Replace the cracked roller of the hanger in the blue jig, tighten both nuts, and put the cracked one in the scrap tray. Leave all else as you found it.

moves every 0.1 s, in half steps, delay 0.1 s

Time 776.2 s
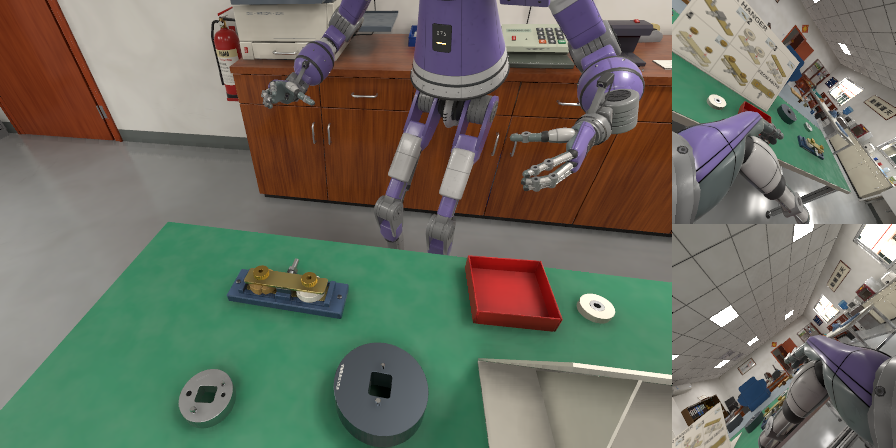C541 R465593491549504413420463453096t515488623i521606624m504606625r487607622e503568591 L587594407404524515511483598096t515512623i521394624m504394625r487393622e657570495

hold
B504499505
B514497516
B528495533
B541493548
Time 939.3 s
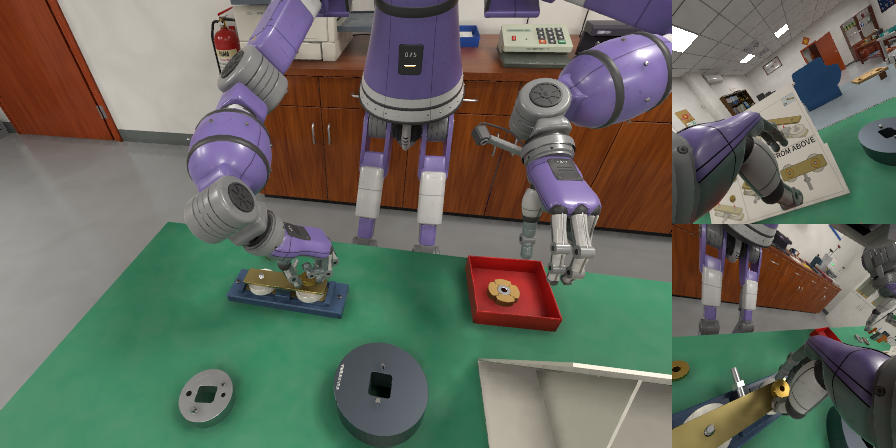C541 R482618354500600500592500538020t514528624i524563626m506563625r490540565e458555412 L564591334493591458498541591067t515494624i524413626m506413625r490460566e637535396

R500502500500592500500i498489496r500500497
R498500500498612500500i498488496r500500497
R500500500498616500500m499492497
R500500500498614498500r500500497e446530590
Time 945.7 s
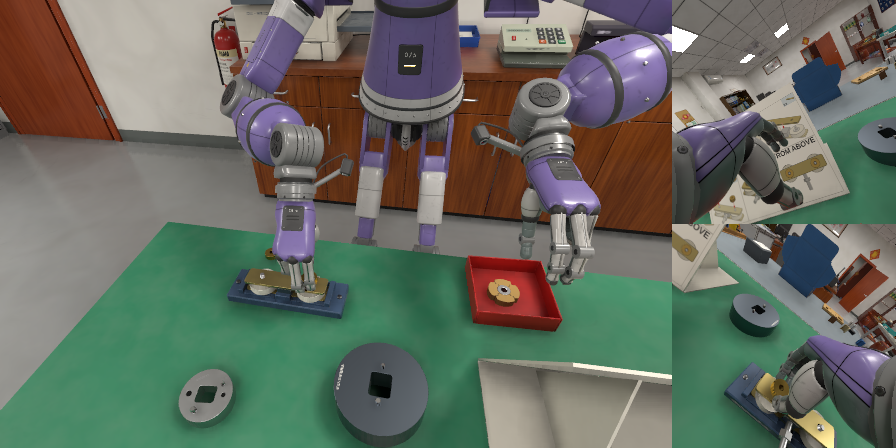C541 R482618354501600500470501405019t514529624i524564625m506561625r490541557e451579443 L564591334493591458498542591067t515494624i524413626m506413625r490460566e636535396

R502498498500616502500
R502498498500616502500i499494498m499494497r500501499
R502498496500616502500e606496434
R502498498500594504500
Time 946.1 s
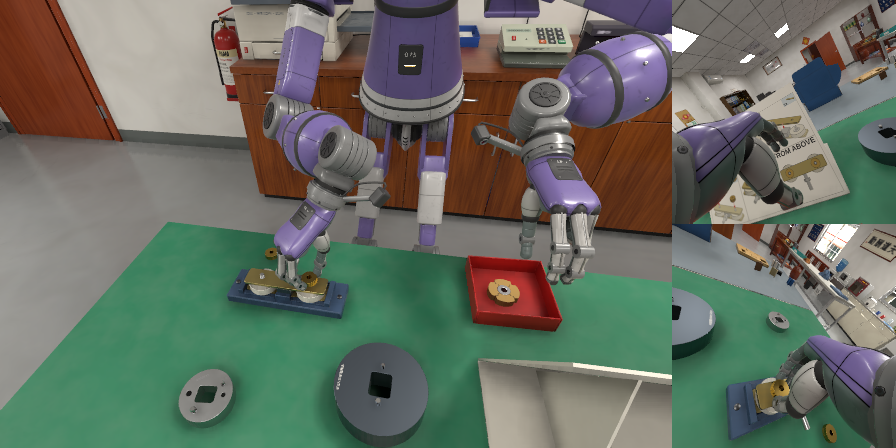C541 R482618354501600500409501459019t514529624i524563625m506561625r490543556e474583433 L564591334493591458498542591067t515494624i524413626m506413625r490460566e636535396

R502498498500552504500
R500498498500516502500
hold
hold
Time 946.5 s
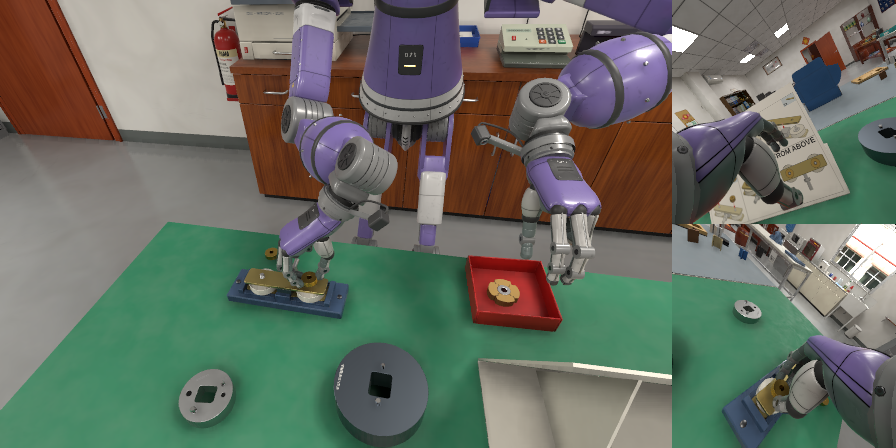C541 R482618355501600500402501481019t514529624i524564625m505561625r490543556e479582429 L564591334493591458498542591067t515494624i524413626m506413625r490460566e637535396

R500500498500496502500t503509498i499496499m500497499
R500500498500492502500t500501500i500499500m500499500
R498500498500484500500t500499500i500501500m500501500
R498500496500472500500t500499500i500502500m500502500
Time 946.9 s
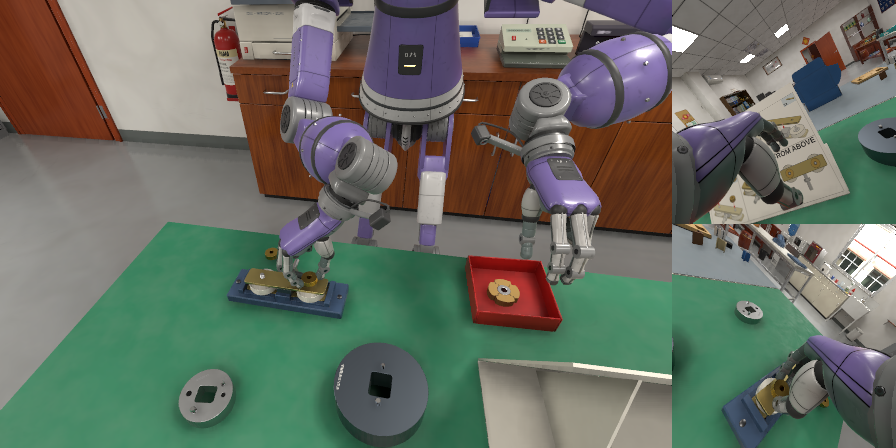C541 R482618354500600500403500475021t513527624i524564625m505562625r490543556e478582430 L564591334493591458498542591067t515494624i524413626m506413625r490460566e637535396

R500500498502440500500t500499500i500503500m500503500
R500500500502406500500t500499500i500503500m500503500e414504548
R498500502500386500500t501496500i500505500m500507500r500499503
R498500500500384500500t501496499r500499505
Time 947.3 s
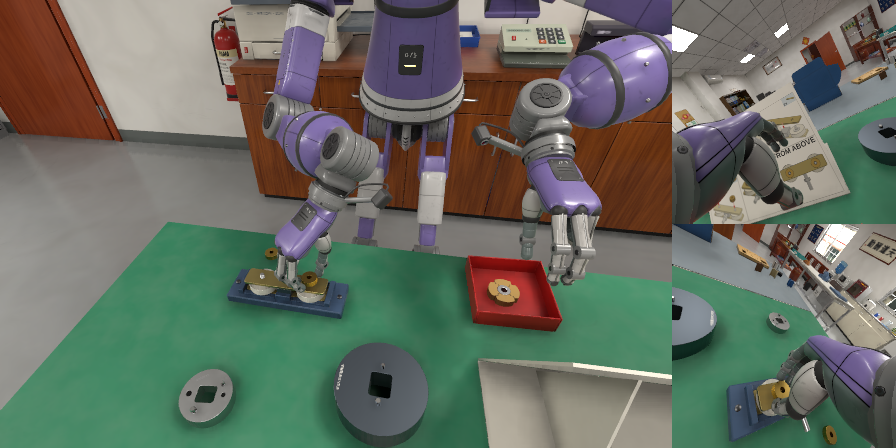C541 R482618354500600500433500425029t514524625i523568625m505567625r490542556e463583439 L564591334493591458498542591067t515494624i524413626m506413625r490460566e637535396

R500502500502386498500t501496499m501505500r500499505e398466540
R502500500502384498500t501499500r500499506
R500498500500384498500r500499505
R500500502500386498500r500499504
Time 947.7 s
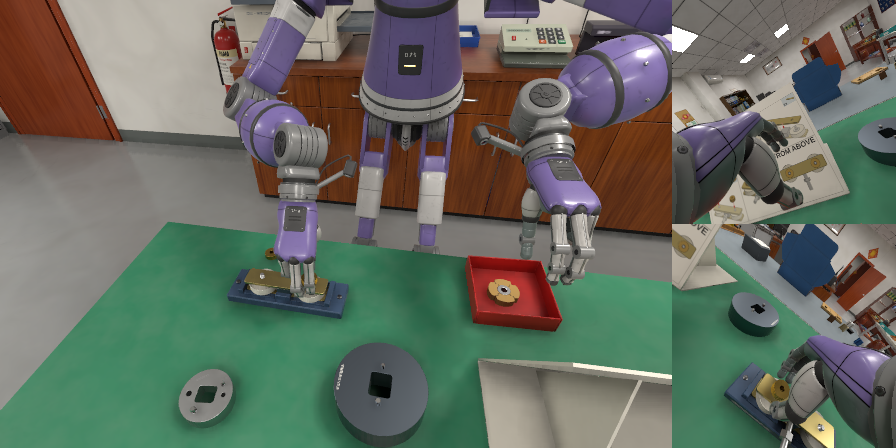C541 R482618354499600501511501401035t515521624i523571625m506572625r490541564e444574444 L564591334493591458498542591067t515494624i524413626m506413625r490460566e637535396

R498500500500392496500t500501500
R498498498502398496500e470444460
R496498498502398498500
R496498498500396498500
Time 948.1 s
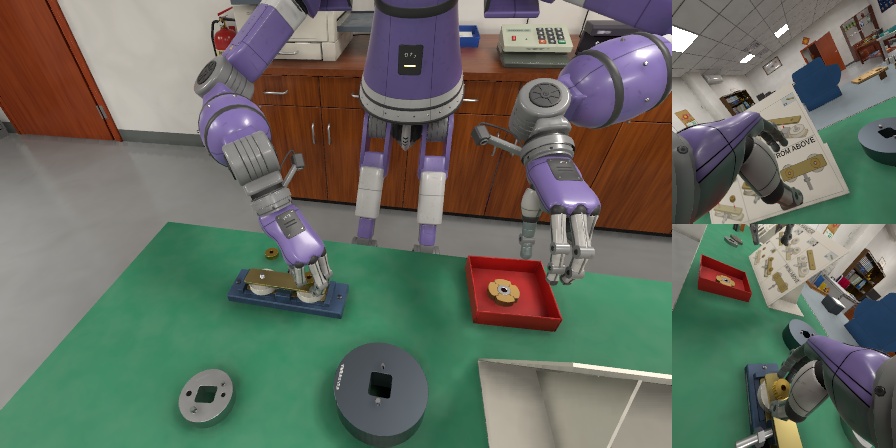C541 R482619355499600501576502435034t515522624i523571625m506572625r490540566e437563437 L564591334493591458498541591067t515494624i524413626m506413625r490460566e637536396

R500498498500392496500
R502498498502390498500
R504498498502384500500
R504498498502382500500
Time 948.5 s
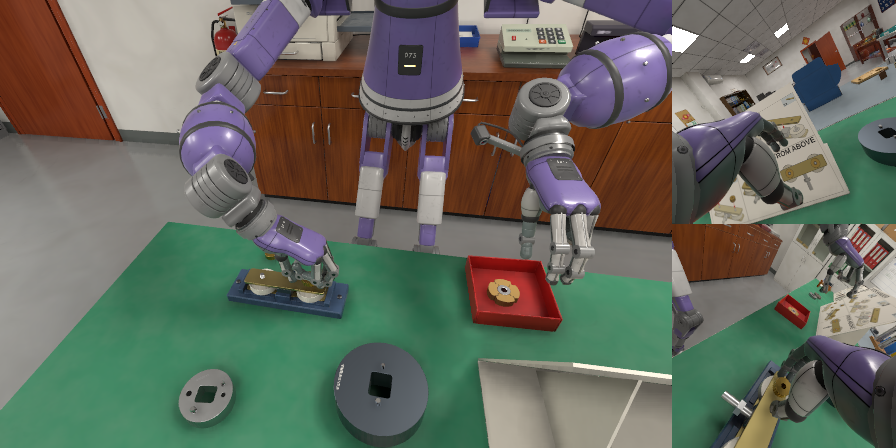C541 R482619354500600500600500508034t515522624i523571625m506572625r490540566e449558419 L564591334493591458498542591067t515494624i524413626m506413625r490460566e636536396

R504498500502408500500
R502496502502452500500
R498498502
hold
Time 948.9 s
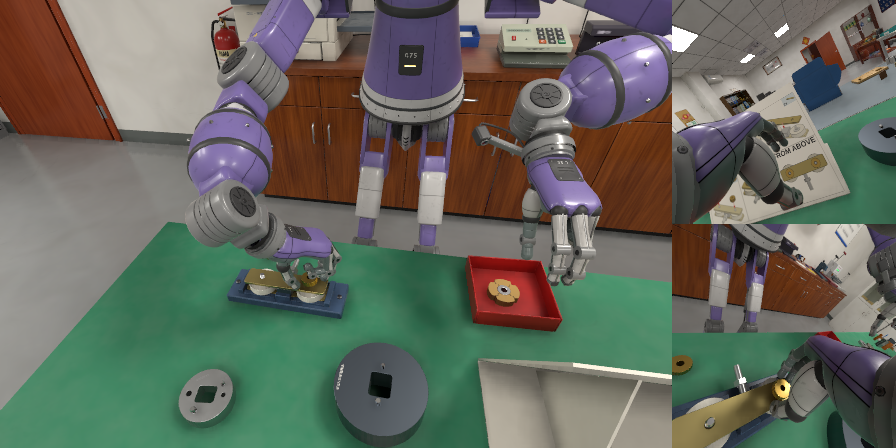C541 R482618354500600500588500548034t515522624i523571625m506572625r490540566e461552409 L564591334493591458498541591067t515494624i524413626m506413625r490460566e637536396

hold
Rt500504500i500496500m500496500e496494500
R502500500500504500500
Rt500504500m500496500
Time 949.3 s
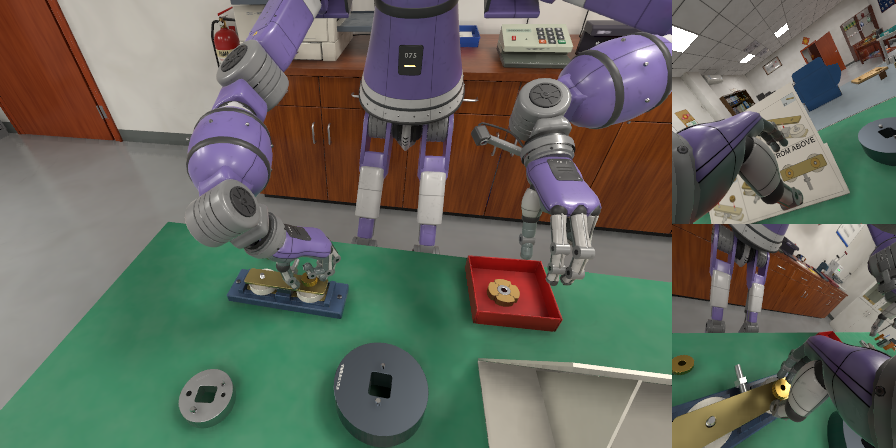C541 R482618354500600500588500547029t515525624i523568625m506569625r490540566e460552409 L564591334493591458498541591067t515494624i524413626m506413625r490460566e637536396

R500500500500504500500t500504500i500496500m500496500
R500500500500506500500m500496500
R500500500500506500500t500503500i500501500m500501500
R498500500500508500500t500504500m500501500
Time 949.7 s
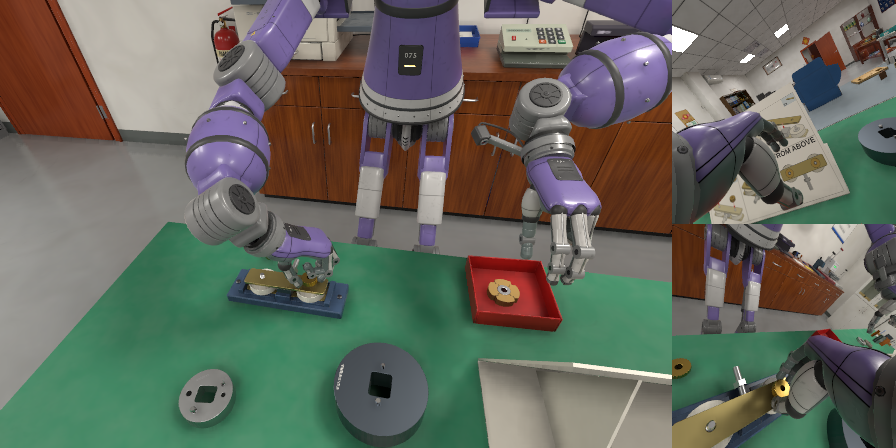C541 R482618354500600500590500544023t515528624i524566625m506566625r490540566e459552410 L564591334493591458498542591067t515494624i524413626m506413625r490460566e637536396

R498502500500520500500t500503499i500498499m500497499
R500502500500556500500t501508498i499493499m500493498r500500498
R500502500498592500500t502514496i499490498m499490497r500500497
R498500502498612500500t502515495
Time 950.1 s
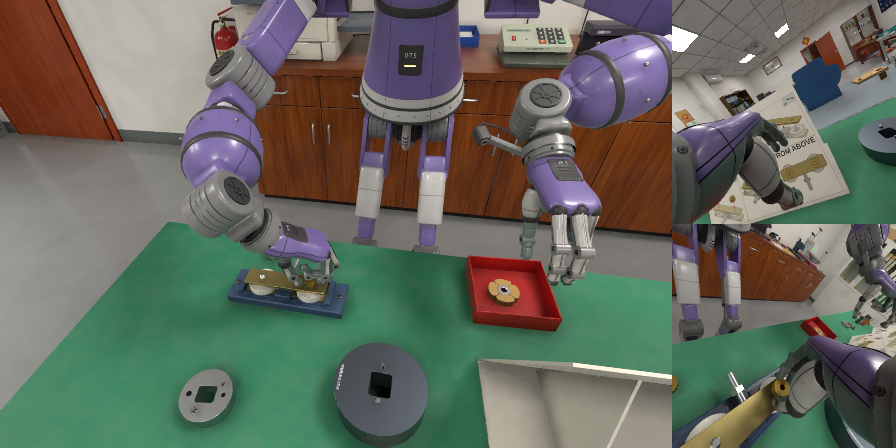C541 R482619354499600500600501508020t515530624i524565625m506564625r490540564e449557419 L564591334493591459498541591067t515494624i524413626m506413625r490460566e637536396

R498500502498614498500t502516495r500500497e424524596
R498500500498608498500i499491498r500500497
R500500500498602498500t503514496e464518568
R500500500498600500500r500501497
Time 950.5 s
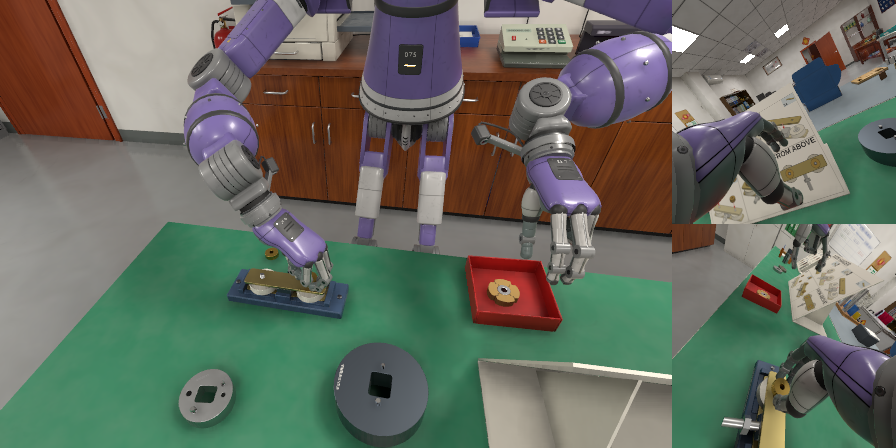C541 R482618354499600501577501436018t514531624i524565625m505563625r490540560e436561436 L564591334493591458498541591067t515494624i524413626m506413625r490460566e636535396

R502500500498598500500
R502500500498598500500
R502500500498604498500t503515495r500501498
R502500498498614500500
